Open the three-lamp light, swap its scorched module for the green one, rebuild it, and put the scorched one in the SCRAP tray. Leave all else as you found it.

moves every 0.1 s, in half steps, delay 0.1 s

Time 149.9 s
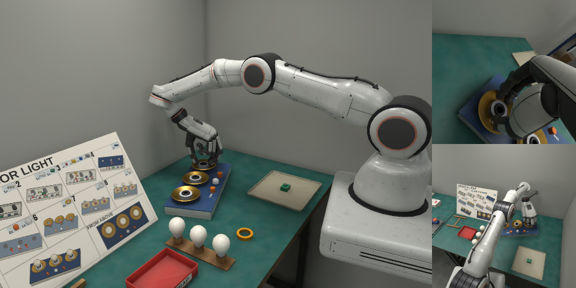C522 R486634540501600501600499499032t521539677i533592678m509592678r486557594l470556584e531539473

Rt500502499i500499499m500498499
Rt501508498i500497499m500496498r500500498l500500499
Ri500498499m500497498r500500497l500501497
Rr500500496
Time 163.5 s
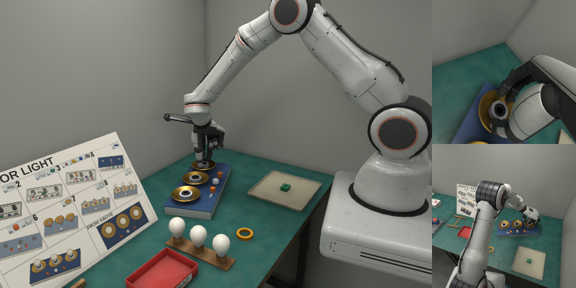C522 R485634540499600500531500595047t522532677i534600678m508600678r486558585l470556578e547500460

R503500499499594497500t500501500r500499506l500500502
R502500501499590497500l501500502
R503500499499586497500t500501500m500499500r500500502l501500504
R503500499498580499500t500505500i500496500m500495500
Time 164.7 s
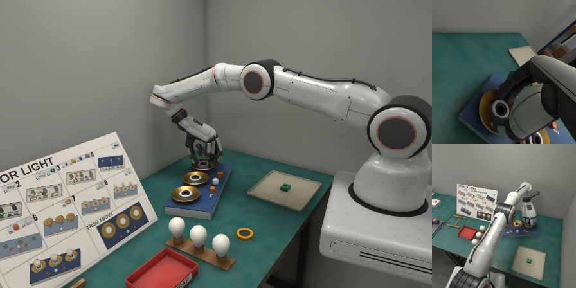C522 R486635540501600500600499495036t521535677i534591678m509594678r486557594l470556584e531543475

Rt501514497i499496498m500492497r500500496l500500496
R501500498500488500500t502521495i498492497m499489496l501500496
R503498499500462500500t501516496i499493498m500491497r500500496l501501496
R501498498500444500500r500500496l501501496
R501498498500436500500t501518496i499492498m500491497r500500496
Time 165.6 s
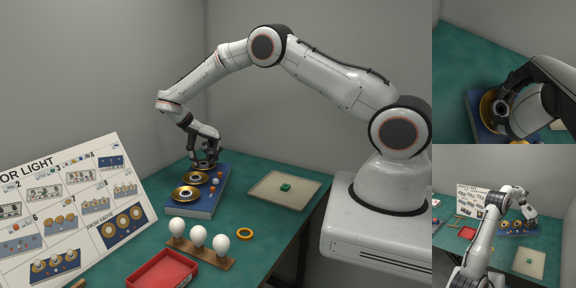C522 R485635540500600499580500560033t522537676i534591678m509593678r487557584l470558576e535518466

R502498501502408501500r499501497l500501498
R503498499502406501500
R503498499502404501500t500519495r500502498l500501498
R503500499502404501500
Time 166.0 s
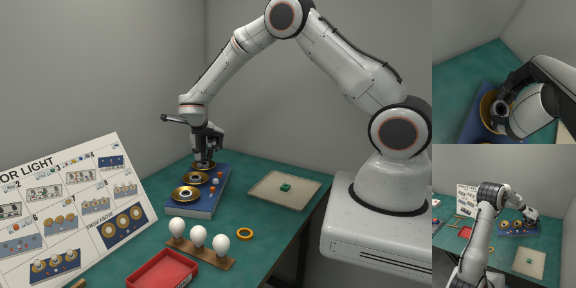C522 R485634539500600500522500598033t522537677i534590678m509592678r486558581l469559573e546501461

R503500499501406503500t499516496i499494498m500493497
R505500498499436502500t500507499i500497499m500497499l500500501
R504498500t500499500i500501500m499500500r500499501
R504496502t500498500m499500500
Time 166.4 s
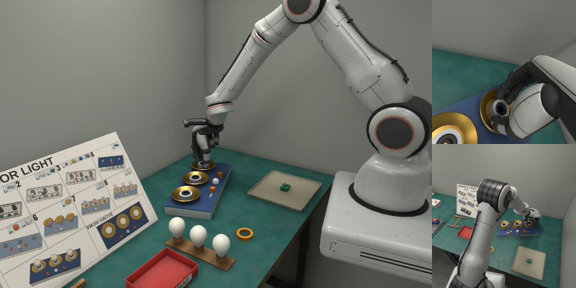C522 R485634539501600500459500591033t522538676i534591678m509593678r486559580l469559572e555495462

R502494501t500497500i499501500m500501500r500499500
R504494502502534501500t500497500i500502500m501502500
R503494503502574501500t500496500i500504500m501504500r499500500l501499500
R499496502500594500500i500507500m500505500r500499503l500499502
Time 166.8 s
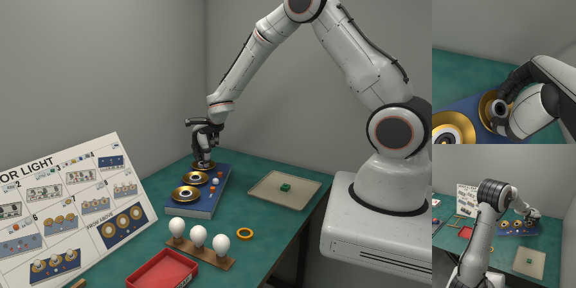C522 R485634539500600500467500594038t522534677i534593678m509595678r486558580l468559573e555495462

R500498500501598498500t499499500r500499508l501497505
R503500499499596497500i500503500r500499507l501498508
R503500499499596497500t499501500m500501500l501498507
R501500498499594497500r500500503l501499505
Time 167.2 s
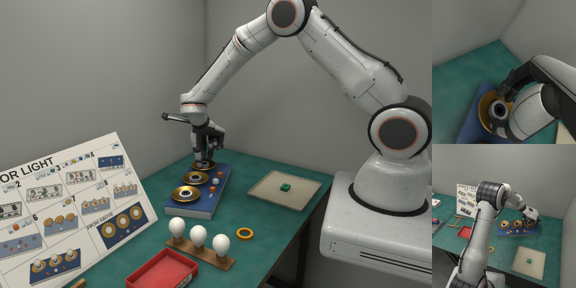C522 R485634540499600500538500592046t522532677i534600678m509599678r486557587l469556578e544503461

R501500498499590497500r500500503l501500503
R503500499498586499500m500499500r500500505l501500503
R503500499498580499500t500505500i500496500m500495500
R503500499498572499500l500500501
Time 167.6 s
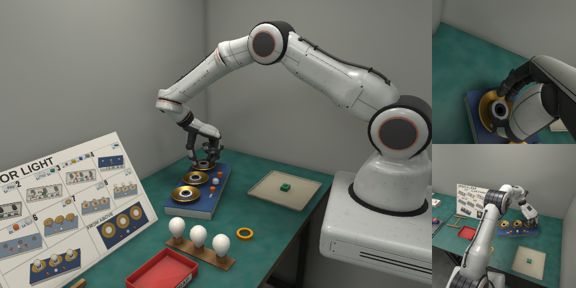C522 R485633540500600501588500547046t521533676i534600678m509600678r486557592l470556584e534521467

R503500499498566499500t500505500i500495500m500495500
R503502499498554499500t500504500i500495500m500495500
R503506499499530502500t500499500i500495500m500495500
R503508499499510502500i500495500m500499500
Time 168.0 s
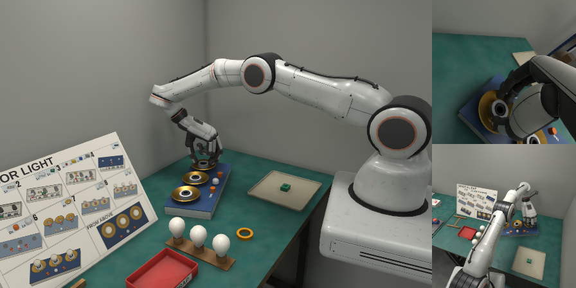C522 R486633540501600500600499500036t520537677i534594678m509594678r486557594l470555585e531541474

Rt501503500i500499500m500498499
Rt501511498i499498499m500495498r500501498l501500498
Rt502519496i499495498m500492497r500500496l501500496
Rt502521495i499492498m499490497r500500496
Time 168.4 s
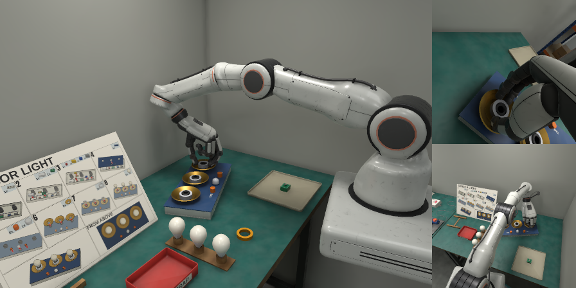C522 R486634540500600500600500495035t521536677i534592678m509593678r486557593l470556585e531543475

R503500499500490500500i499492498r500500496l501501496
R503500499500466500500r500500496l501501496
R503500499500444500500t501520495m500490496r500501496
R501500498500436500500t500520495r500501496l500501497
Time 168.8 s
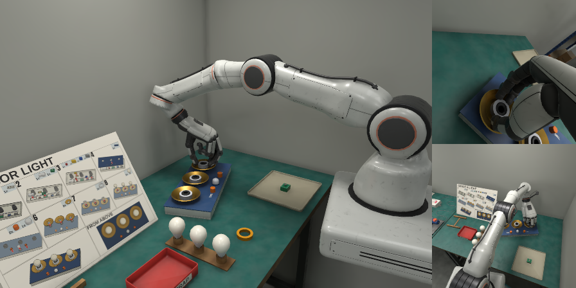C522 R485634540500600500600500507033t522538677i534591678m508593678r486557588l470556579e531537473

R501500498502428501500r500501496l500501497
R503500499503420499500
R503498499503412499500r499501497l500501497
R503500499502410501500
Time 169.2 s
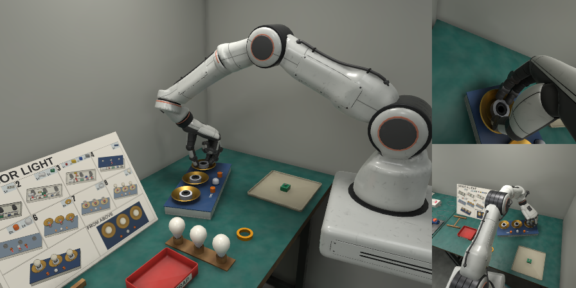C522 R485634540500600500582500558033t522538677i534591678m508592678r486558583l470558575e535518466

R503500499502408501500m500491497r499502498l500501498
R502500501502404501500
R502500501502402501500
R504500500502402501500t499520495r500502498
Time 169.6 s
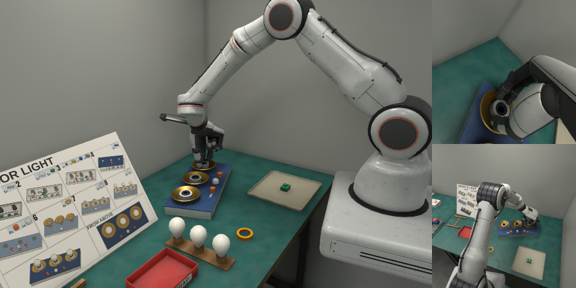C522 R484634539500600500524500597033t521537677i534590678m508592678r486559581l469559573e545502461

R504500500502404501500t499518495i499494498m500492497r500501499
R504500500499432502500t500508498i499497499m500496499
R504500500499472502500t500499500i499500500m499500500r500499501
R504498502t500498500i500501500m500501500
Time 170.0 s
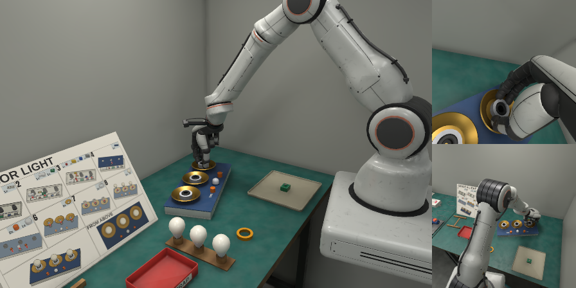C522 R485634538501600500460500592033t522538676i534591678m508593678r486560580l469559573e555495462

R504494502t499498500i500501500m500501500
R503494503500530500500t500498500i500501500m501502500
R500494504500570500500t500496500i500503500m500503500
R499496502500594500500t500496500i500506500m500505500r500497504l500500504
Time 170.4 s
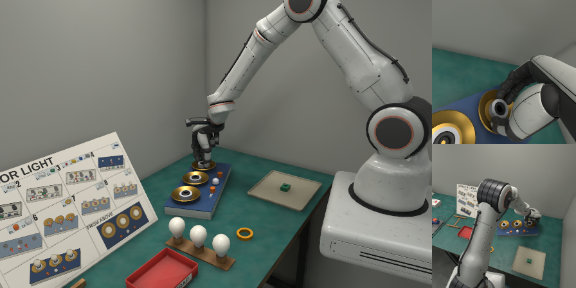C522 R485634539500600500466500594038t522534677i534593678m508595678r486559580l469559573e555494462

R500498500501600498500t500498500m500504500r500498509l500498505
R503498499501596498500t500501500l501496506
R503500497501594498500t500501500r500500504l501498506
R501500498499594497500i500501500r500500503l501499506
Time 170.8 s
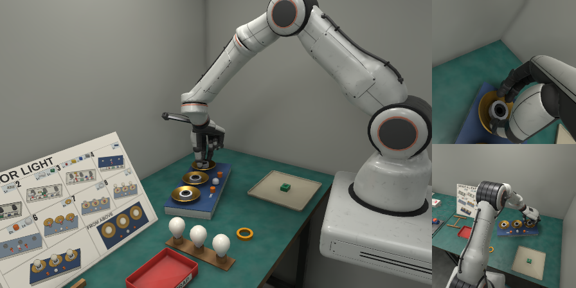C522 R485633540499600500536500593046t522532677i534599678m508599678r486557588l469557578e544503461

R501500498499592497500r500500503
R501500498499586497500r500500503
R501500498498580499500t500505500i500495500m500495500r500500503
R501500498497574501500l500500501
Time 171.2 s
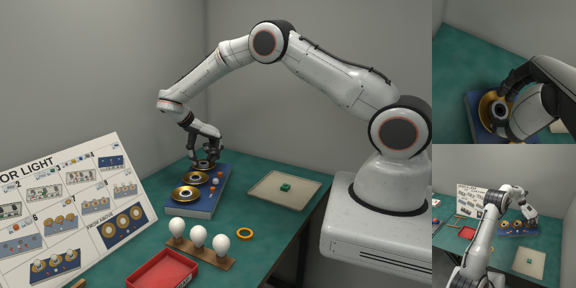C522 R485633540500600501587500549046t522532677i534600678m509600678r486557592l470555584e535520467

R503500499498568499500t500505500i500495500m500495500
R503502499498556499500t500504500i500495500m500495500
R503506499499534502500t500499500i500495500m500495500
R503506499i500495500m500499500
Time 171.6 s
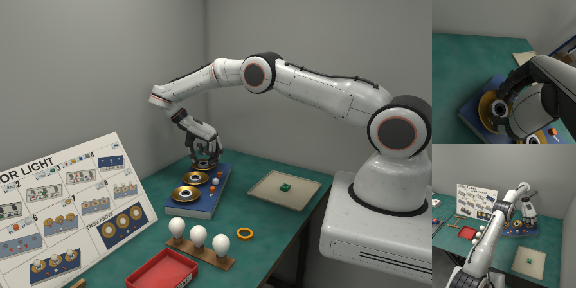C522 R486634540501600500600499500035t521537677i534594678m508594678r486557594l469555585e531540474

R503504499t501503499i499500500m500498499
Rt501512498i499498499m500495498r500500497l501500498
Rt501519496i499494498m500492497r500500496l501501496
Rt502521495i499492498m500491497r500500496
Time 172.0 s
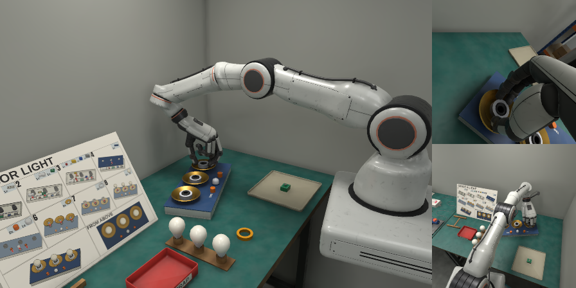C522 R486634540500600500600500495035t521536676i533592678m508593678r486557593l470555584e531542475

R503500499500492500500i499492498r500500496l501501496
R502500501500468500500m500490497r500500496l501501496
R502500501500446500500i499492498r500500496
R503500499500438500500r500501496l500501497
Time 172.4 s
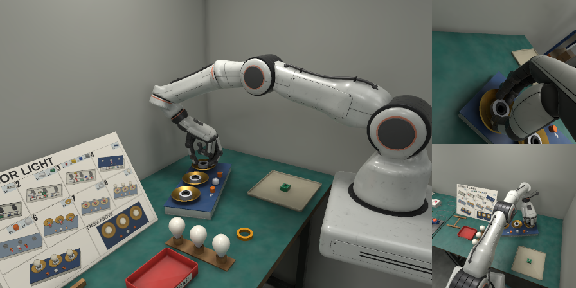C522 R485634540500600500600500506033t521538676i534591678m509593678r486557588l470557579e531538473

R502500501500428500500r500501496l500501497
R502500501503420499500
R502500501503414499500t500520495m500491497r499501497l500501497
R502500501502412501500
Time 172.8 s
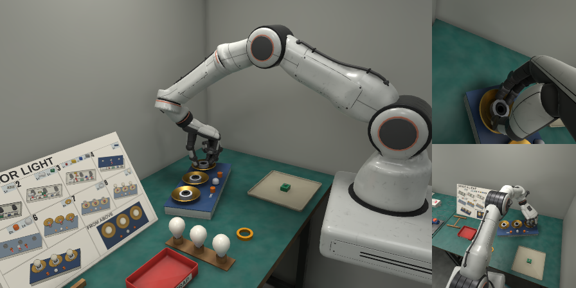C522 R485634540500600499582500557032t522537676i534591678m509592678r486558583l470558575e535518466

R502500501502410501500r499502498l500501498
R502500501502406501500
R502500501502404501500
R502500501501404503500r500502498
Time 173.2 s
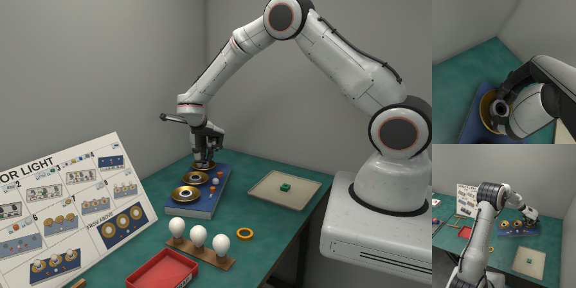C522 R485634539501600500525500597032t522537677i534591678m509592678r486559581l469559573e545502461

R502500501501406503500
R503498499501430503500
R503494499499468502500
R502490501
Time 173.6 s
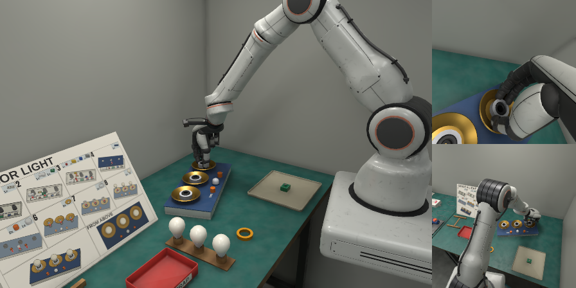C522 R485634538501600500460500592032t522538676i534591678m509592678r486561579l469559572e555494462

R501486503
hold
hold
R499496502
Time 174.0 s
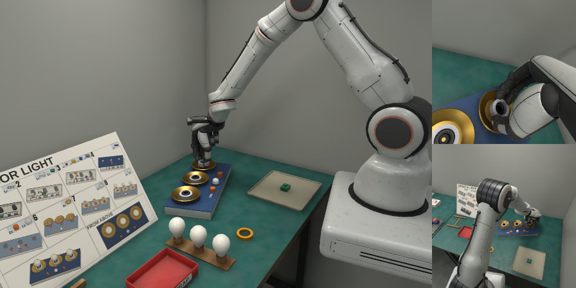C522 R485633538500600499457501590032t521539676i534591678m509593678r486561579l469559572e557493462

hold
hold
Rt500518495
R502494501
R503486499
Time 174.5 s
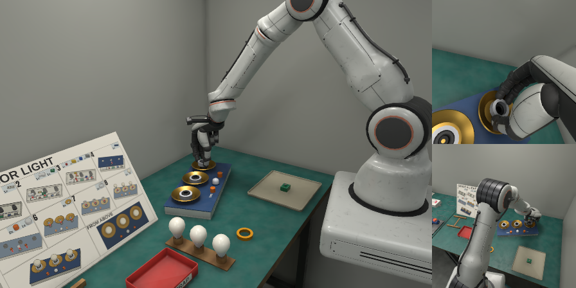C522 R485632539500600500458500591032t521539676i534591678m509593678r486561579l469559572e557493462

R498474499500502500500
R483466499500510500500
R462464497500520500500
R439476496500530500500
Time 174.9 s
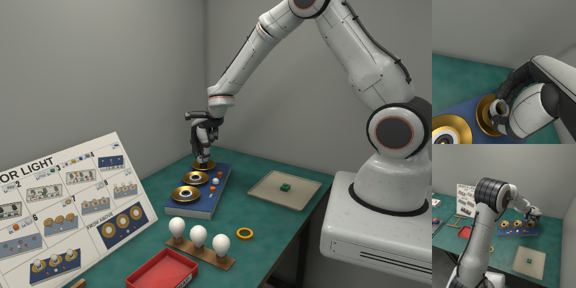C522 R483628539500600500461500592032t521538676i534591678m509593678r486561579l469559572e557492460

R422490496501540498500
R415504495501546498500
R417518496500548500500
R432540496500546500500
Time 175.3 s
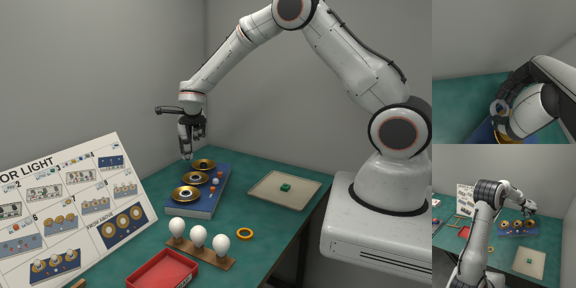C522 R467625539500600500489500599032t521538676i534591678m509593678r486561579l469559572e546500459

R450558496502540501500
R473562497502530501500
R489558500502522501500
R497542501502510501500
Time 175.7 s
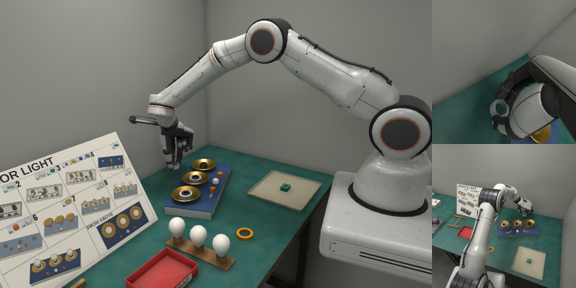C522 R456636538500600499520501598032t521538676i534591678m509593678r486561579l469559572e532518461

R502530501
R503520499
R503516499
hold
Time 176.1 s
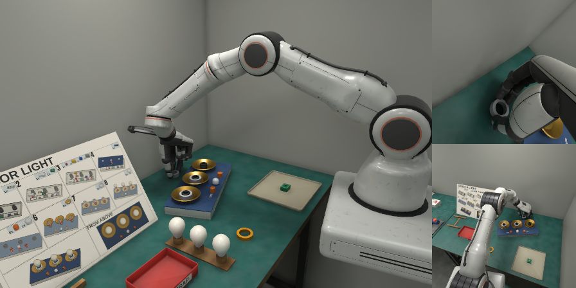C522 R455644538500600500524500597032t521538676i534591678m509593678r486561579l469559572e529525461

hold
R502500501500502500500t500513497i499494498m500493497
R502498501t500504499i500498499m500498499
Rt500499500i500501500m500501500
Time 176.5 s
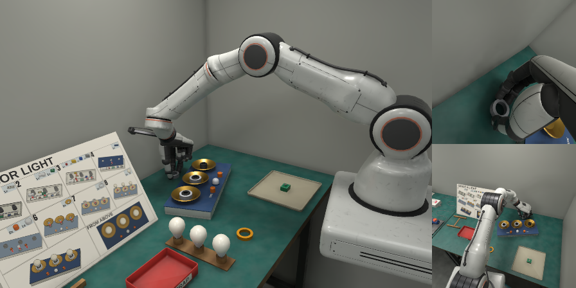C522 R455645538500600500525500597033t521538676i534591678m509593678r486561579l469559572e529525462

R503498499500498500500t500499500i500502500m500501500
Rt500499500i500502500m500502500
Rt500498500i500503500m500502500
Rt500494500i500508500m500507500r500499502l500499502
